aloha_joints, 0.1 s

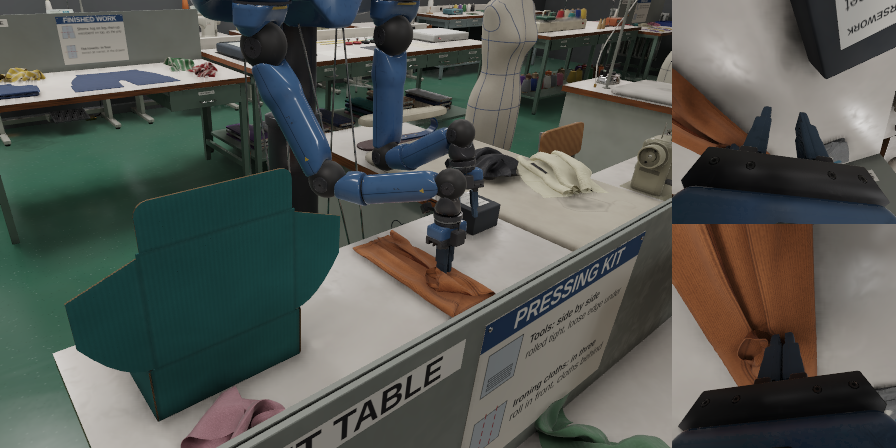R joints -30 23 82 -2 -101 29, 525 28 36, 7 0 -100, 0 100 0, 6. L joints -1 -4 128 0 -109 -36, 435 208 101, 26 0 -96, 58 80 16, 36. Torso joints 667. Base. Camera 1221 -876 724, -70 55 -46, 61 79 3
[-0.022, -0.064, 2.238, -0.003, -1.907, -0.621, 0.38, -0.517, 0.404, 1.428, -0.035, -1.768, 0.513, 0.07, 0.667, 0.000, 0.000, 0.000]

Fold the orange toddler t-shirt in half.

[-0.019, -0.030, 2.201, 0.001, -1.911, -0.700, 0.38, -0.499, 0.367, 1.485, -0.035, -1.788, 0.495, 0.09, 0.667, 0.000, 0.000, 0.000]
